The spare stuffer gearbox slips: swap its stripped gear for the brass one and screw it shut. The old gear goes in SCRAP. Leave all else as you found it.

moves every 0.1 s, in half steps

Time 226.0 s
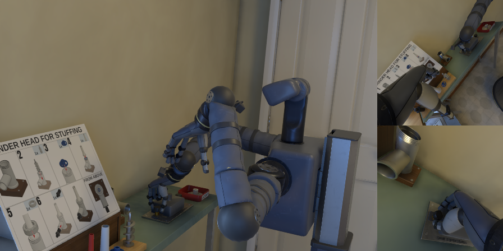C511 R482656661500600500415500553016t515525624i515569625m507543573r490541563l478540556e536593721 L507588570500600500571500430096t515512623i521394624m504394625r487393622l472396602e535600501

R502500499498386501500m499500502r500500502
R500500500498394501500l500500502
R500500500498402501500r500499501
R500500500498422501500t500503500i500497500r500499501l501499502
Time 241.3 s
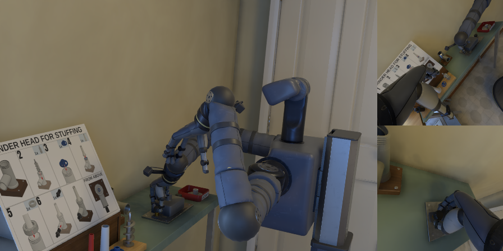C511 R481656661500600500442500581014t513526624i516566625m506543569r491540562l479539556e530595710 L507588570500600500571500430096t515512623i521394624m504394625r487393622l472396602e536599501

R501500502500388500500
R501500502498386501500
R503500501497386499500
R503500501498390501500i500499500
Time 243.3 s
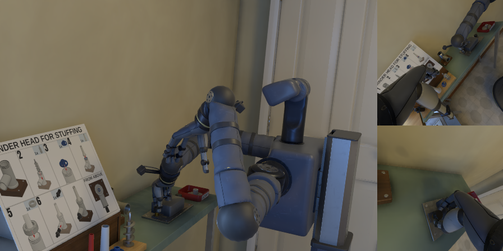C511 R482656661500600500470500595011t514529624i515564625m506545563r490541557l478542552e529597706 L507588570500600500571500430096t515512623i521394624m504394625r487393622l472396602e535600501

Rt504516495i502486496r500501499
Rt501507498i501494498
R500498500500496500500t500499500i500501500r501499501l500499501
R500498500500460500500t500498500i500502500r500499501
R498500501500418500500t500498500i500502500
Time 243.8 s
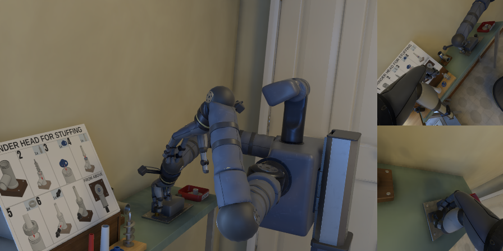C511 R482656661500600500459500591014t514527624i515567625m506545563r491541557l478542552e530595708 L507588570500600500571500430096t515512623i521394624m504394625r487393622l472396602e535600501

R501500502500394500500
R503500503500386500500i500499500
R503500501498386501500i500499500
R501500502498386501500
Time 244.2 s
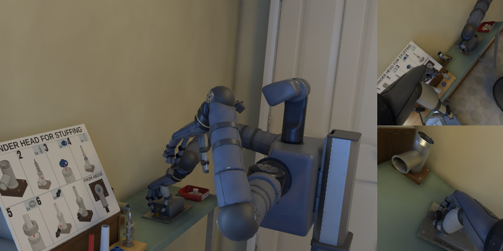C511 R482656661500600500406500534015t514526624i515567625m506545563r490541557l478541552e538591725 L507588570500600500571500430096t515512623i521394624m504394625r487393622l472396602e535600501

R500500500498390501500
R502500499499396498500e545496556
R500500500498424501500t501500500i500497500m500499511r500499509l501498508e529486532
R498498501496464501500t501503500i500498500
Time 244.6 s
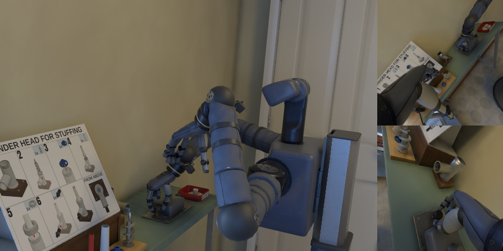C511 R482656661500600501407500464015t514526624i515567625m506544565r490541559l478541553e547590736 L507588570500600500572500430096t515512623i521394624m504394625r487393622l472396602e535600501

R500500500498516501500t501511498i501491498m500500507r500500505l501499504e499518503
R501502502500566500500t501518495i502485495m500501498r500501498l500501498e478538481
R500500500500598500500t501511497i501490497m500500497r500500497l501500497
R499500498500612500500t502511497i501488497m500500497r500500497l501500498
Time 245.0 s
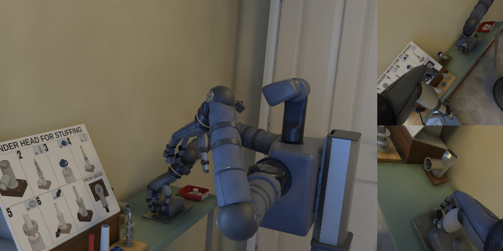C511 R482656661500600500400500500011t514529624i515565625m506544570r490541562l479540556e543594733 L507588570500600500572500430096t515512623i521394624m504394625r487393622l472396602e535600501

R499500498500614500500t502513496i502487496m500500497r500500497l501501498
R498500501502614499500t503516495i503485495m500500497l500500498
R500500500502614499500t504518495i503484495m500500497r500500497l500500498
R500498500502616499500m500500497l500500498
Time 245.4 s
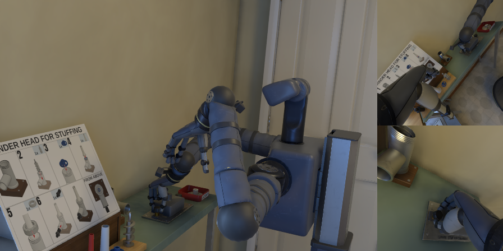C511 R482656661500600499433501574011t513528624i516564625m507544567r490541560l479540554e533596715 L507588570500600500572500430096t515512623i521394624m504394625r487393622l472396602e535600501

R499498498502594499500t502510498i500491498m500500499l500501499
R499498498502548499500t500501500i500499500m500500501r500500501l500500501
R500500500502492499500t500498500i500501500m500500502e503484501
R500500500500436500500e517462540 Le502500499
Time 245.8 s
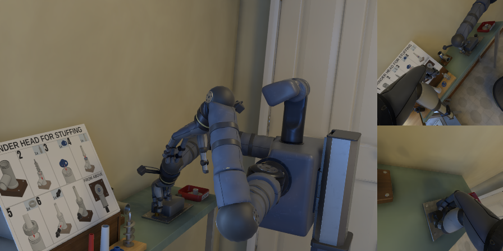C511 R482656661500600500464500593013t513527624i516566625m507544566r491540559l479540554e529597707 L507588570500600500571500430096t515512623i521394624m504394625r487393622l472396602e534600502

R501500502500400500500
R501498502500388500500
R503500501499386498500
R500500500497386499500
